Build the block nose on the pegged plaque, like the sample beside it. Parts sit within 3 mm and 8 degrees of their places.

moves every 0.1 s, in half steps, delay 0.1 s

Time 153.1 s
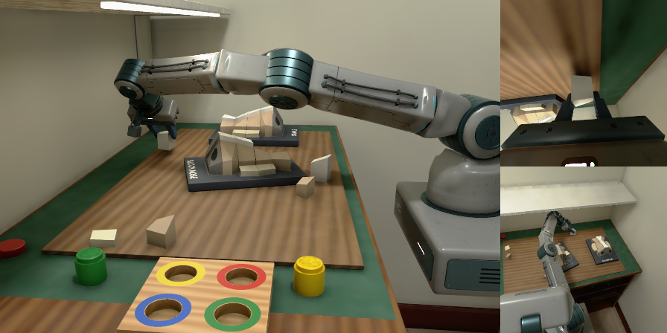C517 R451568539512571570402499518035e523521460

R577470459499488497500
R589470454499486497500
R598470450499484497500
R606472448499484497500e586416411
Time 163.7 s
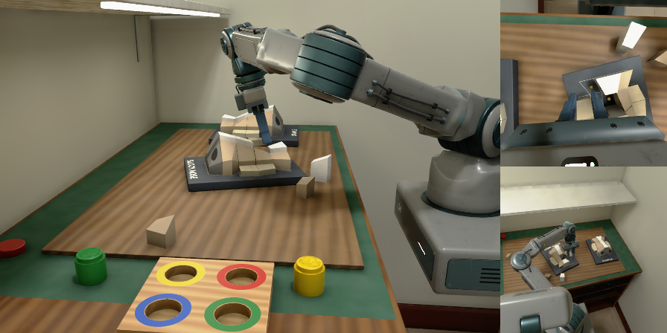C517 R513567508525597501502500400028e534517428

R494538499
R497526501
R500516500
R500514500
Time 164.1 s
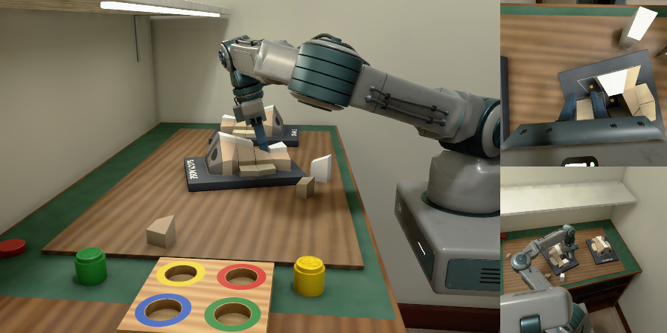C517 R512573508525597501502500400028e533520427

R500508500
hold
hold
R500502500501500498519
hold
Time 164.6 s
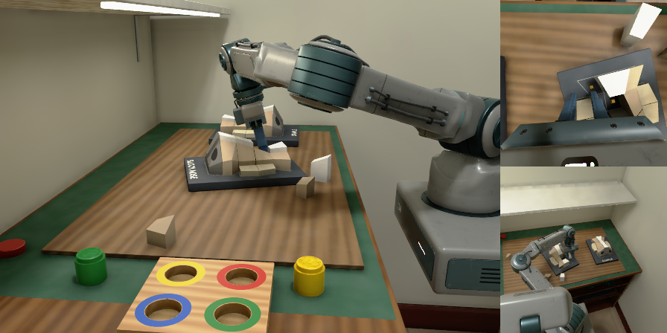C517 R512574508525597501502500400038e533520427

hold
hold
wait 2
R500492500
R499480502499498502500e502494501
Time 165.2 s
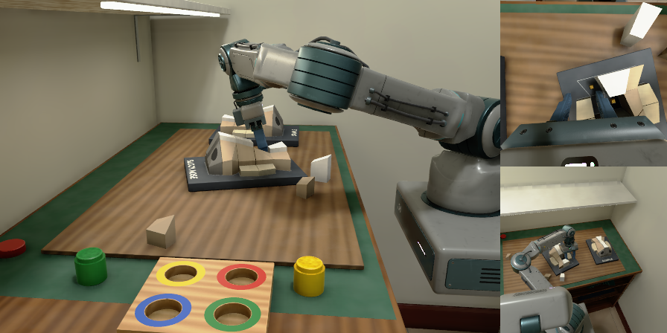C517 R512574508526597501502501400047e533520427

R494456503495482501500e506472510
R489436503489462503500e513452514
R495436493484444504500e525438505
R505450475483432506500e538436487
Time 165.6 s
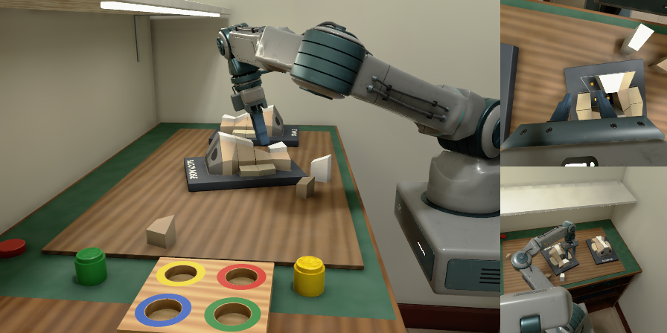C517 R511563508524597500526494404047e536512429

R516468456482422508500e553434468
R523484444482416508500e566434457
R529498434483410509500e579436451
R532506424482408511500e589438450
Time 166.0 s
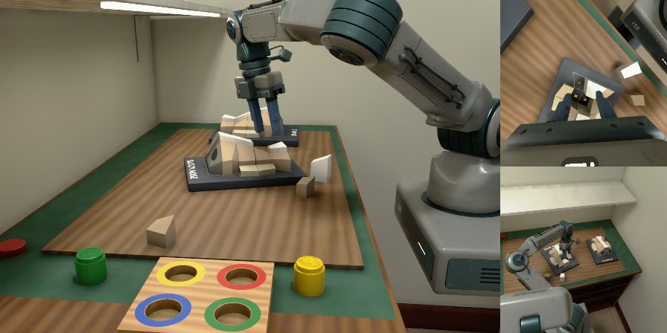C517 R515559497517599501577487437047e550498421

R536514417484408512500e598442450
R536520417487408511500e603444458
R535524416491408511500e606448464
R534524418491410511500e605452475
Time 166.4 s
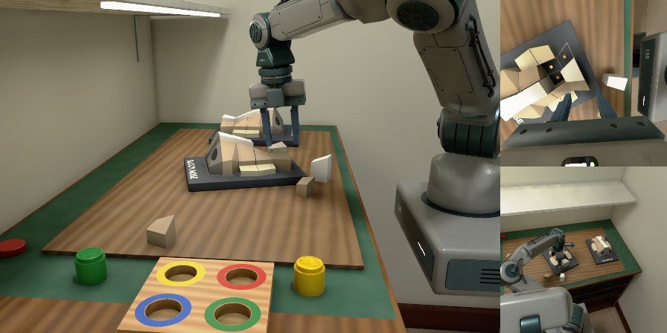C517 R523563479508600500600492500047e571486412

R532524421494416510500e597458484
R528522428497424510500e588464491
R523520440498436508500e573472498
R517516454499450506500
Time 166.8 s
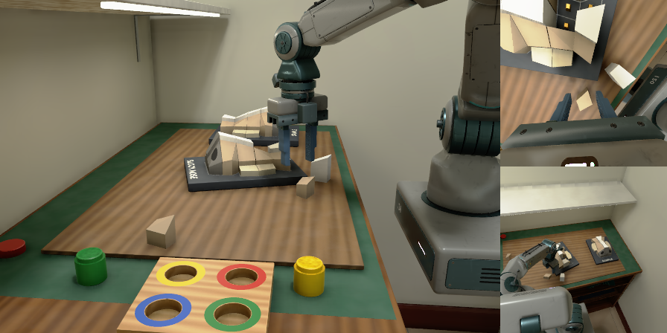C517 R529568464501600500585499553047e590478409

R510508475498472503500
R503502490
R500500500500500500500
hold
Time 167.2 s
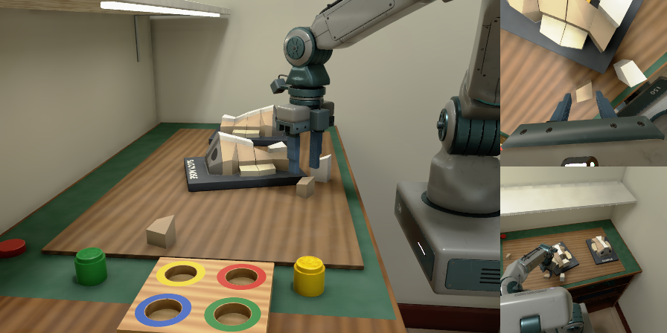C517 R530569461499600500577501564047e594477410

R500504500
R500522500
R501538503
R501538503
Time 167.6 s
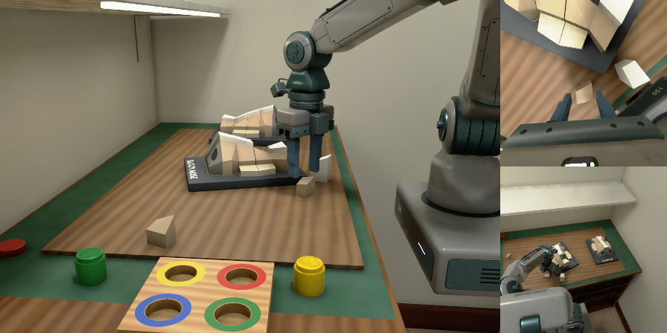C517 R530573461499600500577501563047e592477410

R500526500
R500514500
R500504500
hold
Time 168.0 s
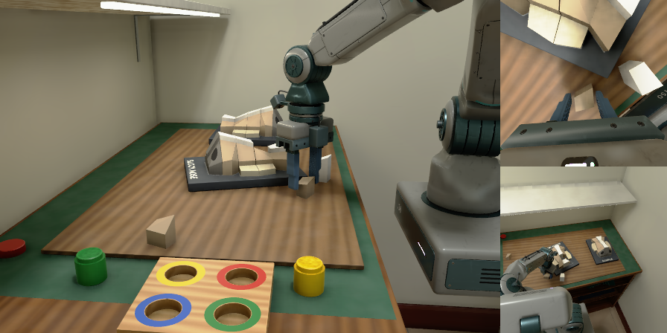C517 R530577461499600500577501563047e590478410

hold
R500500500500498500460
R500500500500498500460
R500500500500500500466
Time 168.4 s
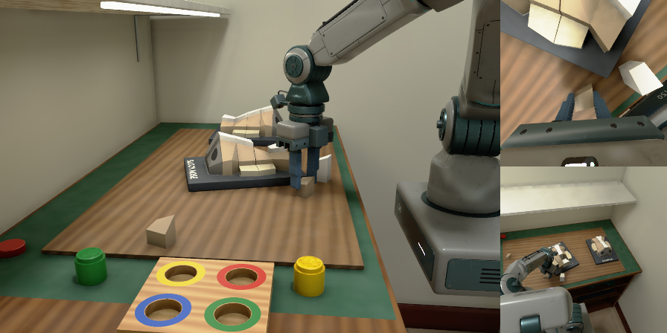C517 R530577461499600500577501564034e590478410

hold
R500494500
R500484500
R497468512500504500500
R491450532501514498500e496496507
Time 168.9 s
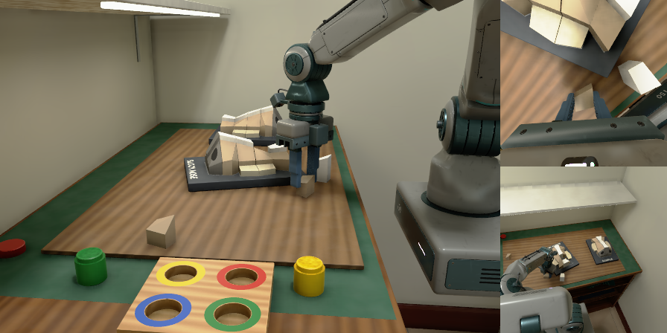C517 R530574461499600500577501564034e591477411

R485438554501522498500e479496513
R480436571500528500500e462496522
R475444587500532500500
R472454597500534500500
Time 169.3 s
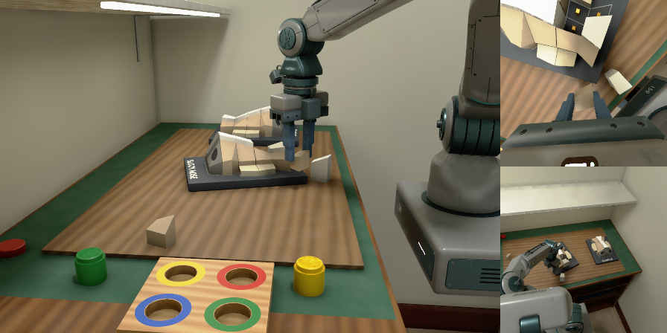C517 R527562473500600500587500550034e584476415

R469468602500534500500
R465482605502532501500
R466498598502528501500e421514556
R471508587501524503500e429518551
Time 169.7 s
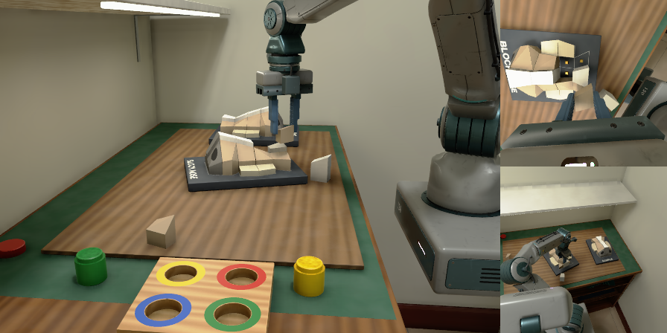C517 R520556495500600500596500527034e568477427

R481510561499516502500
R491504527
hold
R499500497502500501500
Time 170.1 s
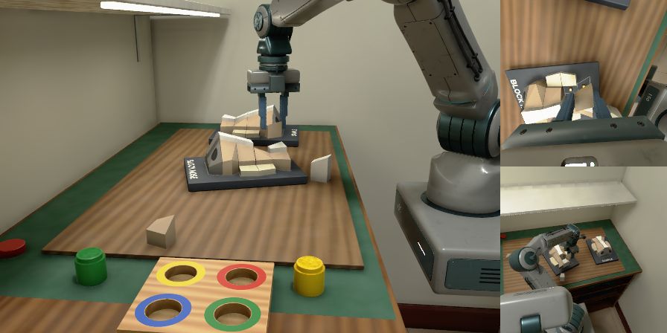C517 R516557505499600500598501518034e561478432

hold
hold
R500512500
R500526500
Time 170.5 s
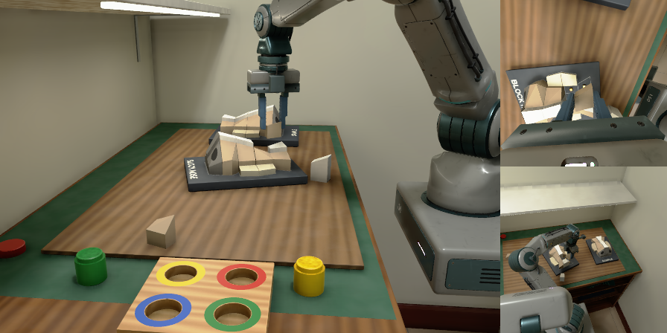C517 R516558505499600500598501518034e561479432

R501542498
R504550498
R504542498
R500524500
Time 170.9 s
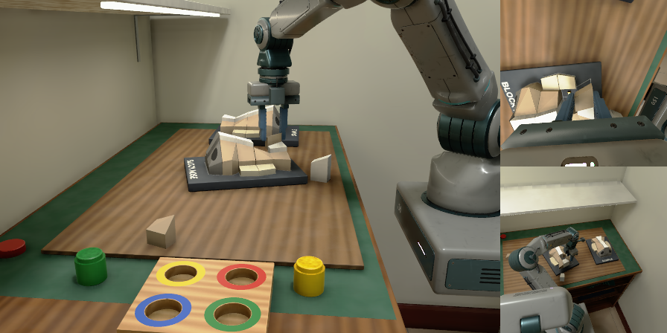C517 R517567505499600500598501518034e559481432

R499516502
R500516500
R500516500e489512496
R500512500e491510495
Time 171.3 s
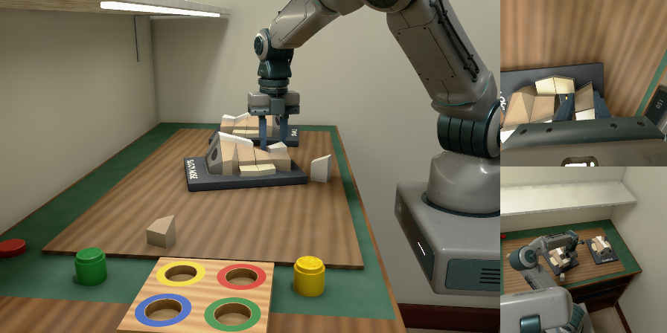C517 R517571505499600500598501518034e557482432

hold
hold
R500502500501500498510
R500502500501500498508
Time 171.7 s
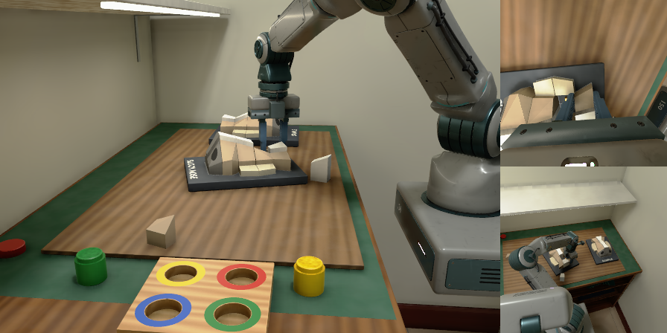C517 R516572505499600501598501518034e556483432

R500502500500500500500
hold
hold
hold
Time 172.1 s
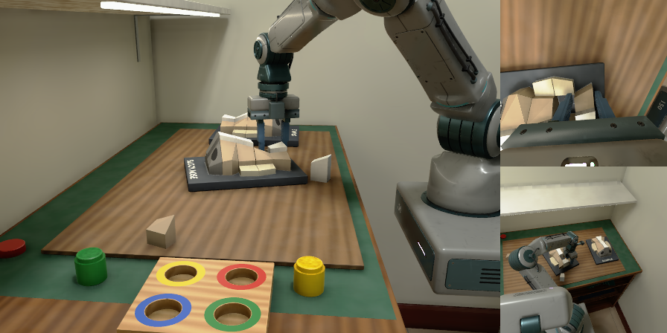C517 R516572505499600501598501518042e556483432

R502484501
R502464497
R507446483500496500500
R509440464503492499500
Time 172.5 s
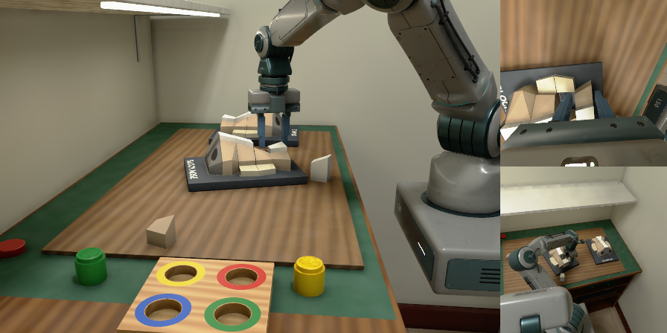C517 R517565504499600501598501519042e560480431

R502448444503486499500e553486457
R489462427503482499500e548496454
R474478413503478499500e540502454
R465488404500476500500e537506456
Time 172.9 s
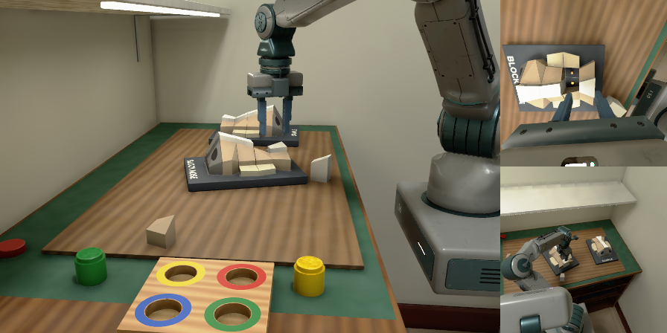C517 R515557489499600503595500531042e571478421

R454500395500474500500e527512460
R447506391499472502500e521516464
R443512386499472502500
R441516385499472502500
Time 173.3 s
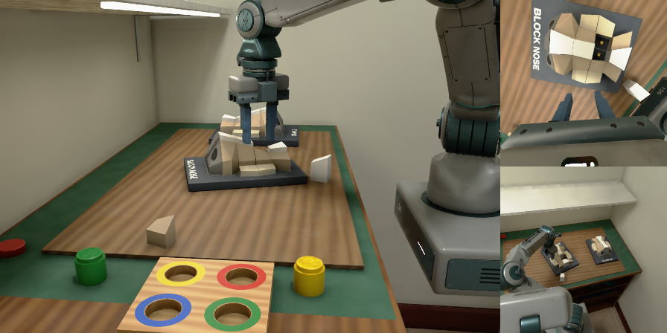C517 R505557466498600503587500549042e575482413

R438518383499470502500e500526472
R437518385499470502500e490530473
R437522385499470502500e483534477
R436522387497470501500e477536480
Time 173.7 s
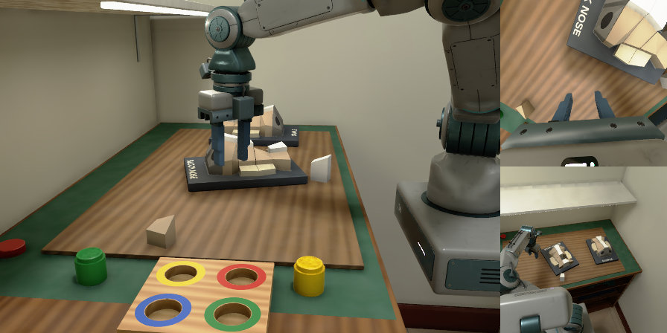C517 R492561442497600502574501567042e574488408

R436520391497472501500e470540485
R434518398497474501500e462540490
R438516407498476499500e457542494
R441512418499478497500e452544500
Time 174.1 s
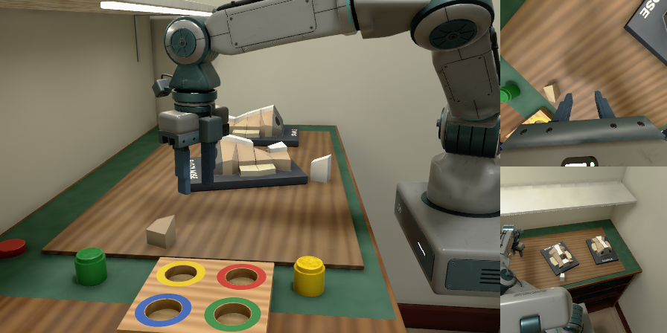C517 R479565419497600501560501580042e567497405

R447506432498482496500
R457500447498486496500
R475498472498492499500
R492500491
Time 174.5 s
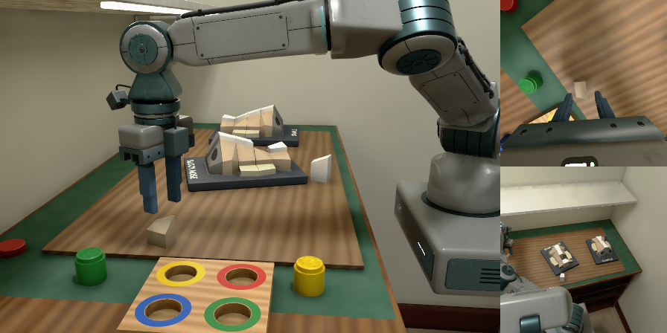C517 R470566408500600501551499586042e558504407

R498498499
hold
R499504502
R500528500
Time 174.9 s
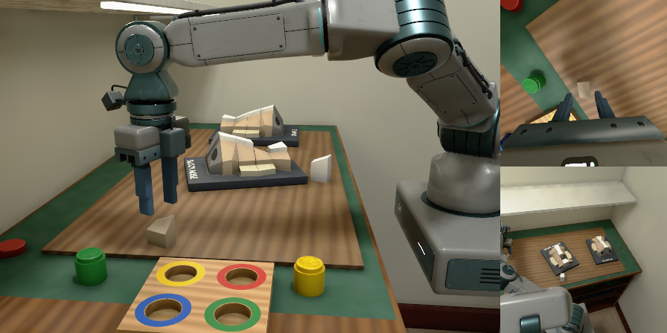C517 R470566408500600500551500586042e558504407

R500552500500498500500
R502552501
R502532501
R500512500
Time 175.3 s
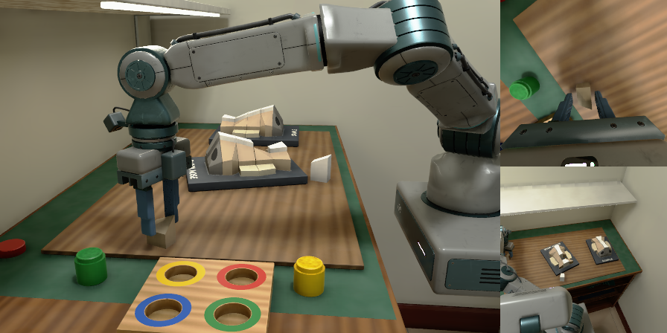C517 R470575408500600500550500587042e557507405

hold
hold
hold
R502500501500500500460
R502500501500500500460
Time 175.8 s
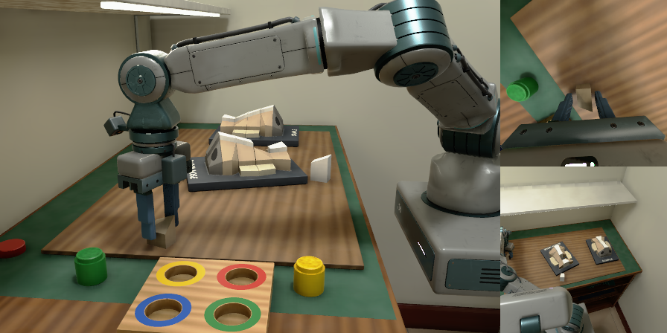C517 R470576408500600500550500587041e557507405

R500500500500500500460
hold
R500494500e499504497
R500482500e503498499
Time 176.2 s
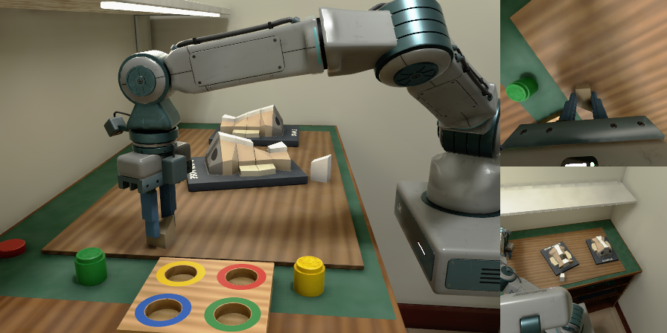C517 R470576408500600500550500587026e557507405

R506472513500510500500e508488502
R517466535500526500500e517476503
R530464556499544502500e525468501
R540462574500560500500e532464500
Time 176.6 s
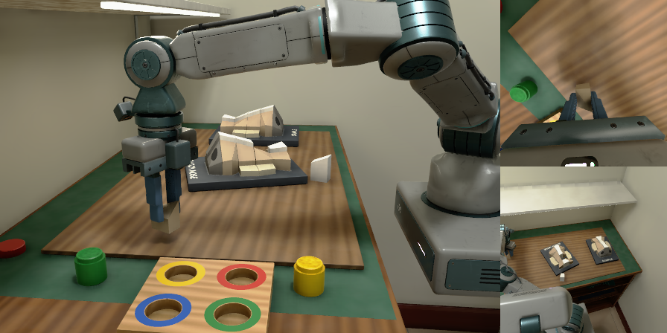C517 R473569414499600500564501576026e561503405

R546460589500572500500e531464502
R548460601500580500500e528468504
R553460609500586500500e522472506
R555462613499590497500e515478506
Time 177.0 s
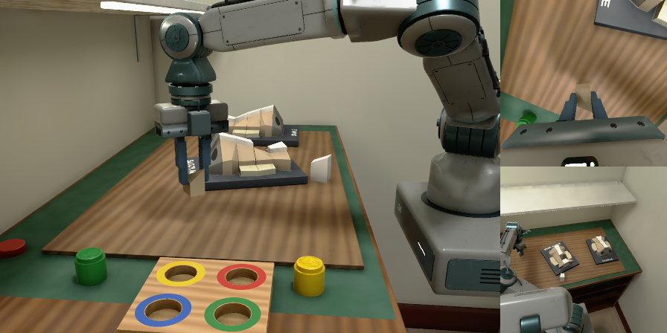C517 R483561434498600499596502529026e567495406

R554464614499594497500e505486507
R551468619501596498500e496492511
R552470622501594498500e487496515
R550474621501594498500e476502518
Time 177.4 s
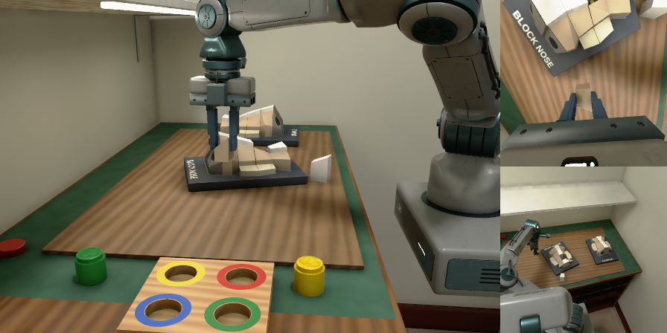C517 R494554459499600499592501462026e566493408

R547480619501592498500e464508523
R545486618501588498500e455512530
R541496613501582498500e450514536
R533506607501576498500e446518538
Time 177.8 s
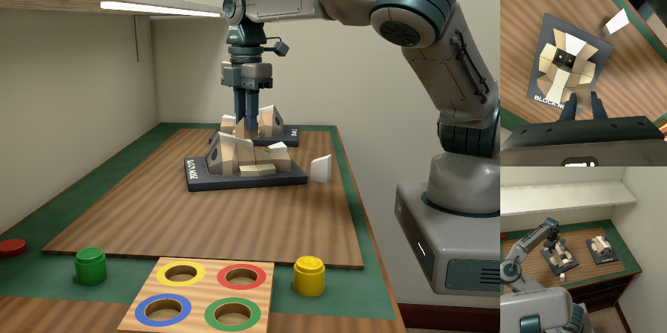C517 R504551484499600499550499414026e558495415

R525514593503566499500e448520539
R520518578503552499500e454522536
R513514554503534499500
R504508525500516500500
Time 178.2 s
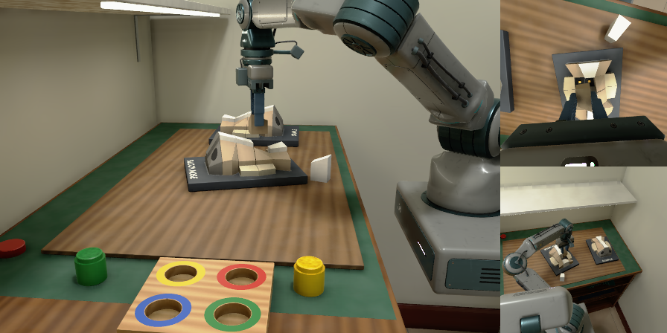C517 R508554501500600500513500401026e548499422

R500502504
hold
hold
hold
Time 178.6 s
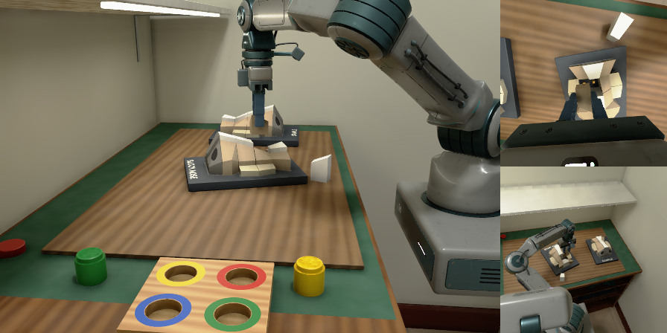C517 R508554501500600500512500401026e548499423

R500520500
R498542499
R496548500
R496540500
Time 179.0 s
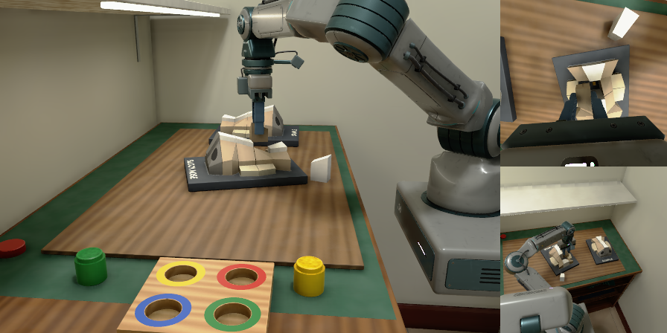C517 R507561501500600500512500401026e546501422

R499534497
R505526496
R504520498e496514491
R500516500
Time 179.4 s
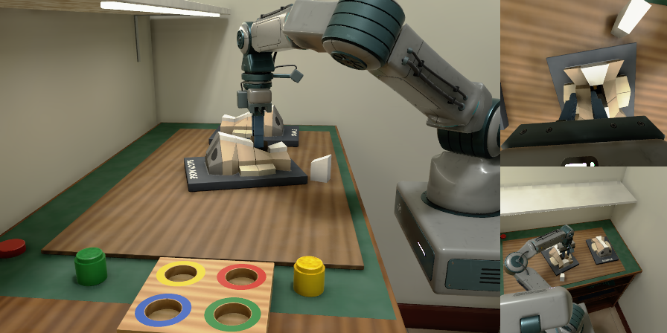C517 R508567500499600500512500401026e545504421

R499516502
R499516502
R499514502
R500512500
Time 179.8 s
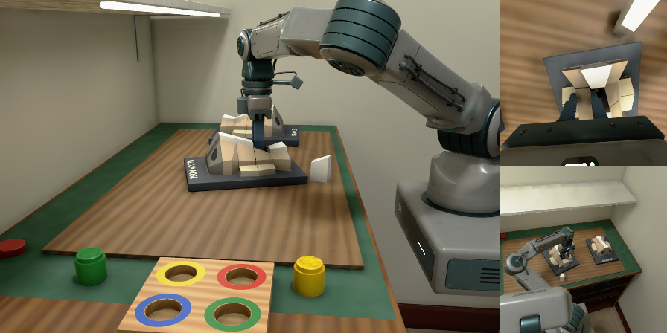C517 R507570501500600500512500401026e544505421

hold
R500502500
R500502500500500500500
hold
R500502500500500500514
hold
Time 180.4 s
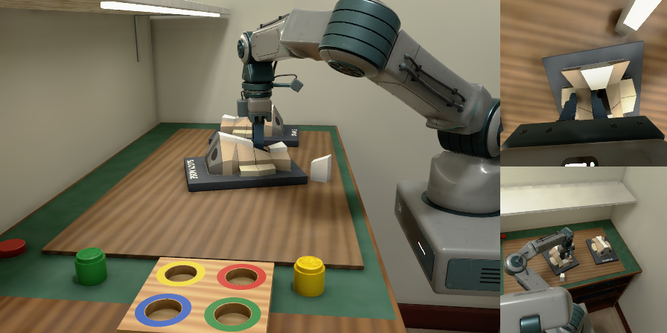C517 R508571501499600500512500401026e544505421

hold
hold
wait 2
R500474500
R502450501500496500500
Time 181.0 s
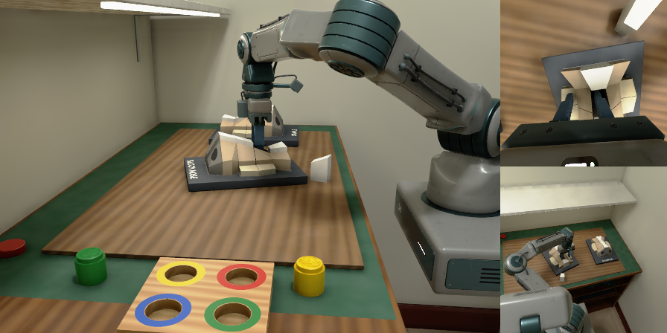C517 R508571501500600500512500401040e545505421

R508438498498480499500
R515444495498462496500e524462507
R522454490496444495500e529458505
R529468486494430494500e535454504
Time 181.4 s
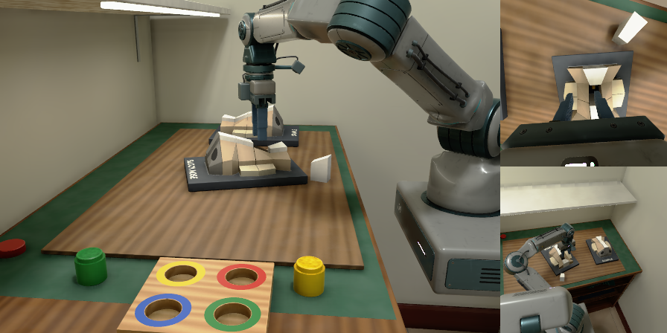C517 R510559500501600499530499405040e550496422

R535480483492418493500e541448505
R537490480491412495500e547448506
R541498477490408494500
R543502477489406496500
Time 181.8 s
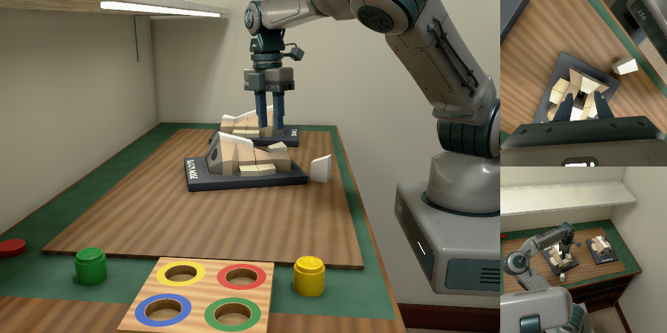C517 R517555496506600496579493439040e560485424

R542506476486406496500
R544510475486406496500e555448520
R544514475484406495500e553452524
R543514474483406497500e553452533
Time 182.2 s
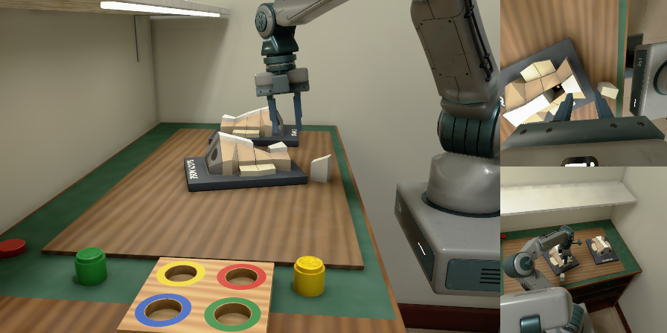C517 R526557491513599494599487504040e572474428

R541514477482408499500e555454541
R539516476480412498500e552458546
R537516480480418498500e544462548
R533512482481426501500e539468545
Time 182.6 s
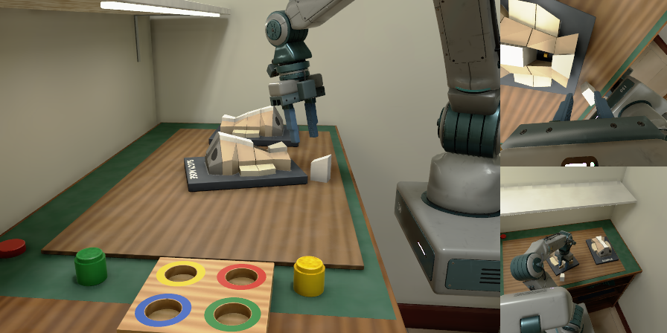C517 R535561486519598491575491565040e582465438

R527510485483438502500
R520510486487450499500
R511506493493472500500
hold
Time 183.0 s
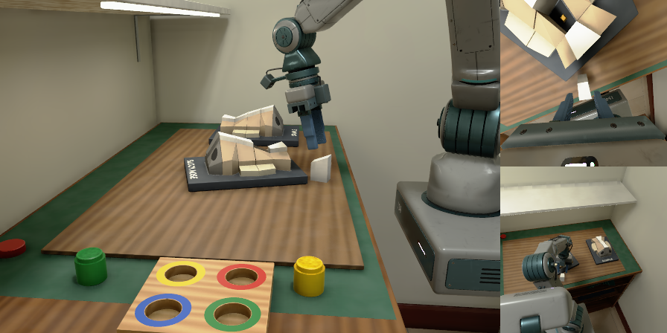C517 R540563483523597489542500591040e588461444

R500498500500500500500
hold
hold
R501522503
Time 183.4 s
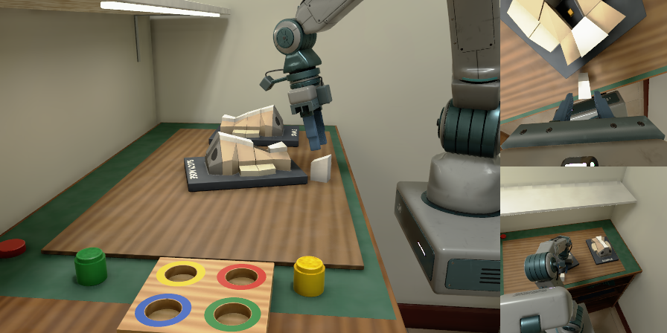C517 R540563483523597489540500591040e588461445

R501542503
R501540503
R502526501
R502512501
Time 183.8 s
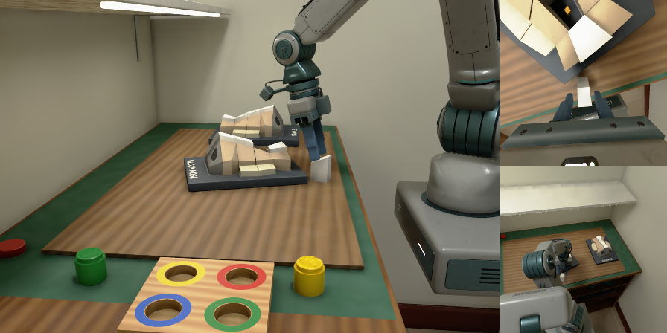C517 R540570483523597489541500591040e582463443

hold
hold
R500500500
R500500500500500500460
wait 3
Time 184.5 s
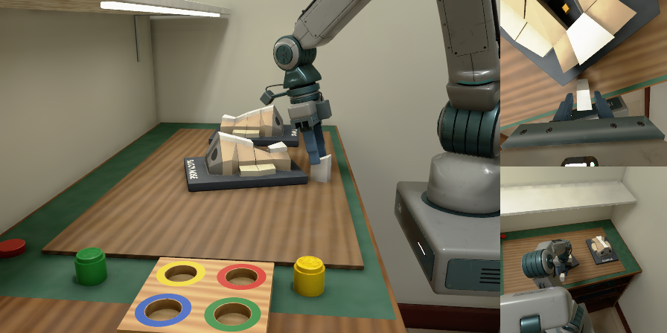C517 R541571483523597490541500591040e582463443

hold
hold
R500498500
R500490500
